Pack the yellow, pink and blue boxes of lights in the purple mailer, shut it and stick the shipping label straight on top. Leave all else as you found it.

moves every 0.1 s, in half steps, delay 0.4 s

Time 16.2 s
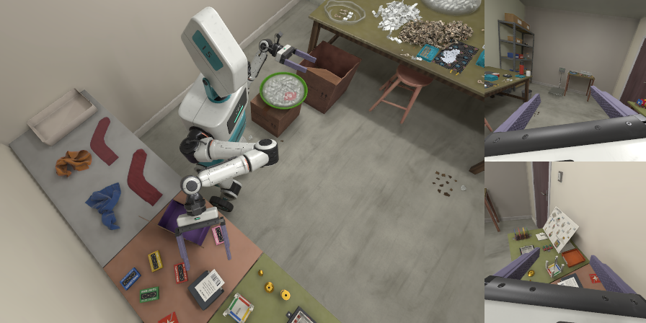C564 R450714260516550415402495479128e504698353 L571732493583507444449469420128e477788508

B500500433
B500500429
B500500425
B500500422
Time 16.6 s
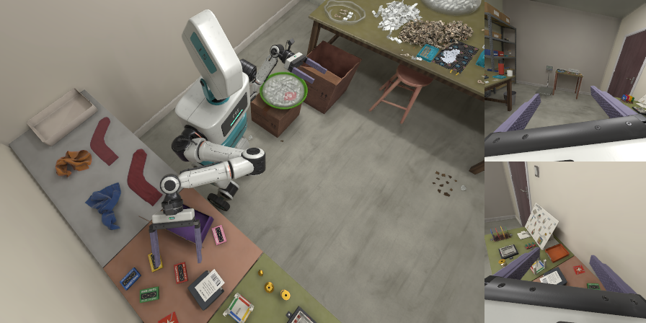C564 R426714261504550413400495493128e494698346 L579732473574507433438469428128e486788503

B500500421
B500500421
B500500422
B500500424
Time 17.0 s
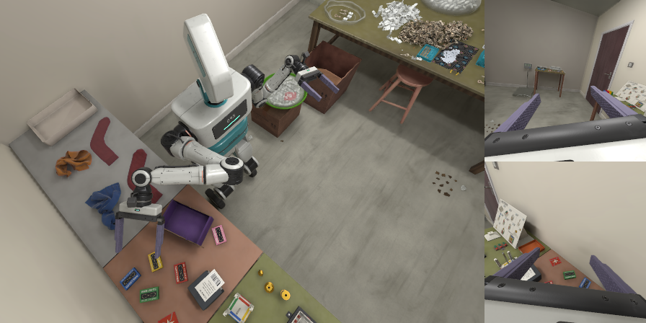C564 R388714269484550415401495516128e474698337 L585732442557507418423469444128e501788492

B500500428
B500500432
B500500437
B500500443
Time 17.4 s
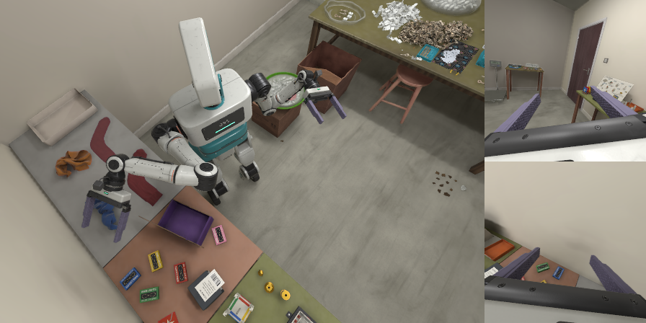C564 R346714291462550422409496542128e445698332 L583732403532507406411469467128e517788472

B500500450
B500500457
R502500500 L500500502 B500500465
B500500474
